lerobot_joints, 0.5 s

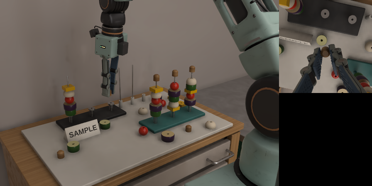R joints 1 35 7 86 -2 53 -25, 607 53 151, 10 5 -99, 51 -86 1, 19. Torso joints 435. Base. Camera -242 476 517, 78 -50 -37, -54 -84 0
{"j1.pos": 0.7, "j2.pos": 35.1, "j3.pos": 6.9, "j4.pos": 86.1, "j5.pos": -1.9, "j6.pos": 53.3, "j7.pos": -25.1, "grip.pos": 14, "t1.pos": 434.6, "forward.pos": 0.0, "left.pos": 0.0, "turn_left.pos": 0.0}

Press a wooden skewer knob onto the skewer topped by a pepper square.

{"j1.pos": -9.6, "j2.pos": 42.2, "j3.pos": 2.3, "j4.pos": 60.8, "j5.pos": -1.6, "j6.pos": 70.7, "j7.pos": -1.4, "grip.pos": 0, "t1.pos": 434.6, "forward.pos": -0.2, "left.pos": -0.2, "turn_left.pos": 0.0}
